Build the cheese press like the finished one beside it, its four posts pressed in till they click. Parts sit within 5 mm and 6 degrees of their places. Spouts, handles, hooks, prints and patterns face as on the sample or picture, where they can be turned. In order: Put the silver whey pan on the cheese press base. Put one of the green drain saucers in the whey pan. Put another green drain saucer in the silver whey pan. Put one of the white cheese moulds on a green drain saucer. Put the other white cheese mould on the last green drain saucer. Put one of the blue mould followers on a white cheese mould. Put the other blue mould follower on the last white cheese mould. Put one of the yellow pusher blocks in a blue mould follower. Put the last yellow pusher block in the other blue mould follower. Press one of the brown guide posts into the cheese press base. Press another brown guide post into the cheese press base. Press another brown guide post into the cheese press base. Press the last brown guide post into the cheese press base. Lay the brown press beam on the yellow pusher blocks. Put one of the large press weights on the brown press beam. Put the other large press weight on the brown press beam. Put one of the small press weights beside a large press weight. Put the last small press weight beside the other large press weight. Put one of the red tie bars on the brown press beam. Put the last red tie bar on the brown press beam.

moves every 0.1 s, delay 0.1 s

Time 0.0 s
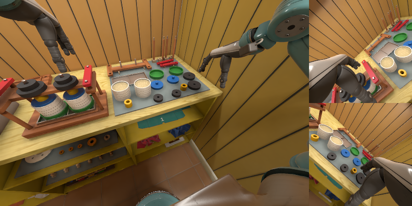C547 R555558339500600500464500593096t515488623i521606624m504606625e620549290 L436534324500600500536500407096t515512623i521394624m504394625e394512255 E479547

hold
B501502497
B503506489
B507511478
B510516468
B513522458
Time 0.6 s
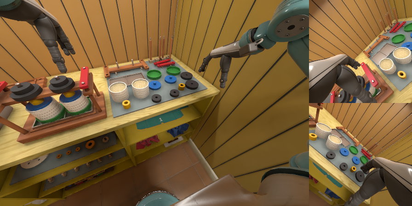C547 R555558339500600500464500593096t515488623i521606624m504606625e619549291 L436534324500600500536500407096t515512623i521394624m504394625e394512253 E479547

B516527449
B519530441
B521533434
B523535429
B525537425
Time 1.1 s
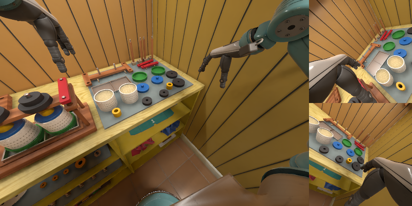C547 R555558339500600500464500593096t515488623i521606624m504606625e619549293 L436534324500600500536500407096t515512623i521394624m504394625e395512251 E479547

B525539423
B525539423
B525538424
B525537426
B523535430
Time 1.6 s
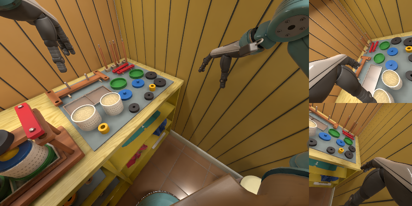C547 R555558339500600500464500593096t515488623i521606624m504606625e620549293 L436534324500600500536500407096t515512623i521394624m504394625e395512251 E479547

B521532436
B518529442
B516525450
B513520459
B509516469
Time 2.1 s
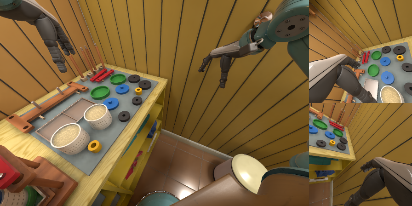C547 R555558339500600500464500593096t515488623i521606624m504606625e620549291 L436534324500600500536500407096t515512623i521394624m504394625e395512253 E479547

B506511480
B503505491
hold
hold
hold
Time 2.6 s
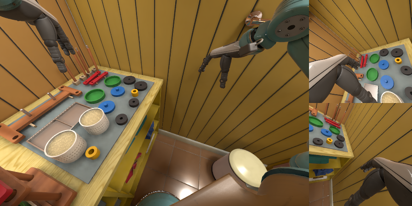C547 R555558339500600500464500593096t515488623i521606624m504606625e620549290 L436534324500600500536500407096t515512623i521394624m504394625e394512255 E479547

hold
hold
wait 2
L499502499499502501500
L498505498498505502500e498495495
L495508497497509504500e496492491
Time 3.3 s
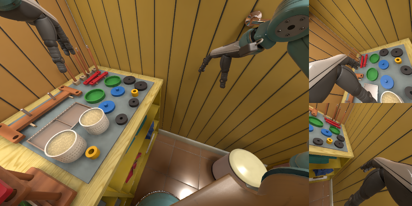C547 R555558339500600500464500593096t515488623i521606624m504606625e620549290 L436534324499600499535500406096t515512623i521394624m504394625e394512255 E479547

L492512495495512505500e493492487
L489516493493515505500e493490485
L485519491492518505500e491487479
L482521488492519504500e490486475
L478522486493519501500e489487472
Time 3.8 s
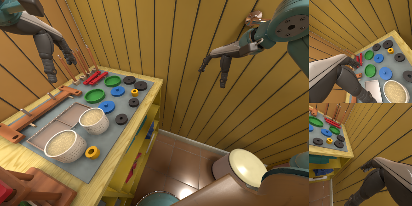C547 R555558339500600500464500593096t515488623i521606624m504606625e620549290 L431541321490599490512492401096t515512623i521394624m504394625e391507247 E479547

L476521485494519499500e488489470
L475520485497518497500e488491468
L474519485499515495500e489493468
L474517486501513493500e490495469
L476514488504510493500e491497471
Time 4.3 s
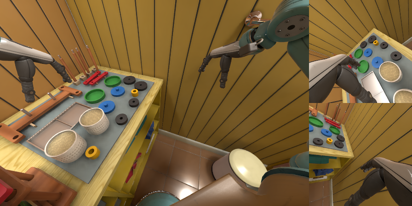C547 R555558339500600500464500593096t515488623i521606624m504606625e620549290 L418552313488598487479484404096t515512623i521394624m504394625e385502232 E479547

L479512490506507494500e492500474
L481510492506505494500e494501478
L484507495506504495500e495501482
L488505496505502497500e497501487
L493503497503501498500e498501492
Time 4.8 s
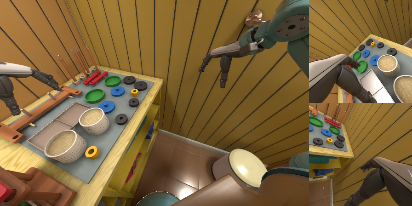C547 R555558339500600500464500593096t515488623i521606624m504606625e620549290 L408559308499600497465497406096t515512623i521394624m504394625e381501218 E479547

L497502499
hold
hold
hold
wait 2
R498499499
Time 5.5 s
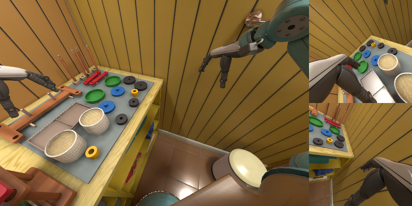C547 R555558339500600500464500593096t515488623i521606624m504606625e620549290 L406559308500600500464500407096t515512623i521394624m504394625e380502216 E479547

R497497499500499501500e498497502
R495496499e499496502
R494495498500499501500e499497503
R493495497500498501500e498497504
R492494497499498501500e499496504
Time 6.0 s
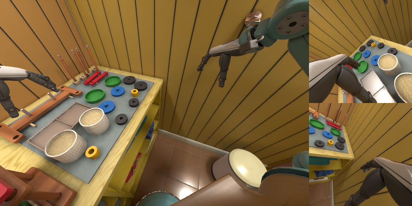C547 R553556338499600500463499593096t515488623i521606624m504606625e619548291 L406559308500600500464500407096t515512623i521394624m504394625e380502216 E479547

R491492497499498501500e498494505
R491491496500498501500e497492505
R491490495500498501500e497491505
R490490494500498501500e497491505
R490489494500498501500e496488505
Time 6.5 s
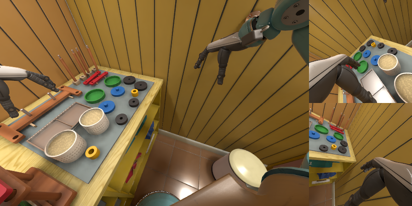C547 R548552336497600499459499591096t515488623i521606624m504606625e617544294 L406559308500600500464500407096t515512623i521394624m504394625e380502216 E479547

R491488494e497486504
R492488493500499500500e497487504
R493488493e498488503
R494488492500499500500e498484501
R495487492e499484500
